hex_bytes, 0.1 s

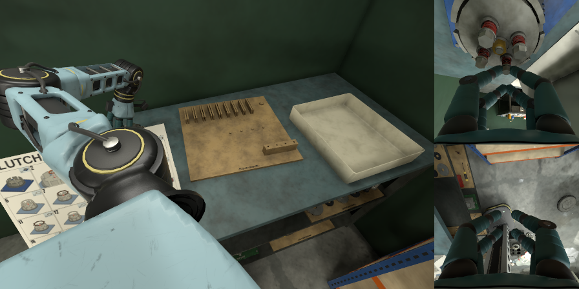R 462 366 -100, 0 100 0, 25 0 -97, 15, tips 19 -16 131, 19 15 131, -19 16 131, -19 -16 131. L -354 518 507, -37 87 -31, 65 1 -76, 7, tips 18 11 130, 19 -12 131, -19 -5 130, -19 5 130. Base. Head 58 49. Camera 640, 0 75 66, 100 0 0

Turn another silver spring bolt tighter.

800800800800800800DE38008008008008008008008008008008008007FE7F78038257FF83EFFF8007F27F880080D7F980080D7F9800800800800800800800800
